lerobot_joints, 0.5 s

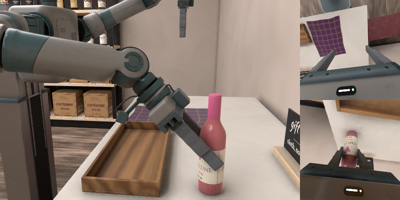R joints 86 78 -97 101 -120 41 -141, 693 -549 82, 70 -1 -71, 1 100 0, 53. L joints 120 33 -97 92 115 -99 59, 599 179 330, 0 0 -100, 0 100 0, 128. Torso joints 689. Base. Camera 637 -1079 333, -15 96 -24, 99 15 -1
{"right_j1.pos": 85.9, "right_j2.pos": 77.6, "right_j3.pos": -96.9, "right_j4.pos": 101.2, "right_j5.pos": -119.7, "right_j6.pos": 40.6, "right_j7.pos": -141.3, "right_grip.pos": 42, "left_j1.pos": 119.5, "left_j2.pos": 33.5, "left_j3.pos": -96.9, "left_j4.pos": 92.1, "left_j5.pos": 114.8, "left_j6.pos": -98.6, "left_j7.pos": 59.1, "left_grip.pos": 100, "t1.pos": 689.4, "forward.pos": 0.0, "left.pos": 0.0, "turn_left.pos": 0.0}

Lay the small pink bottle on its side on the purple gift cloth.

{"right_j1.pos": 91.4, "right_j2.pos": 76.0, "right_j3.pos": -93.4, "right_j4.pos": 98.8, "right_j5.pos": -107.3, "right_j6.pos": 53.1, "right_j7.pos": -141.4, "right_grip.pos": 34, "left_j1.pos": 119.6, "left_j2.pos": 33.6, "left_j3.pos": -96.9, "left_j4.pos": 92.2, "left_j5.pos": 114.8, "left_j6.pos": -98.6, "left_j7.pos": 59.1, "left_grip.pos": 100, "t1.pos": 689.5, "forward.pos": -0.2, "left.pos": 0.2, "turn_left.pos": 0.0}
